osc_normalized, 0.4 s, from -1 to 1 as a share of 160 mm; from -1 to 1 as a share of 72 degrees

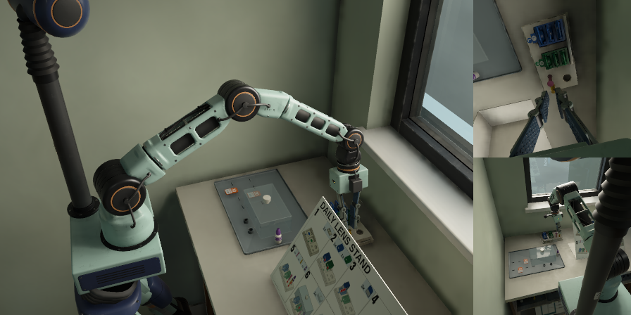R 666 -24 88, 0 -20 -98, 100 3 0, 18. Base. Camera 63 -978 1110, 22 79 -58, 96 -29 -4

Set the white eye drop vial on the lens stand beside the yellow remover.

[-0.460, 0.176, 0.138, -0.003, -0.002, -0.016, 0.51, 0.000, 0.000, 0.000]
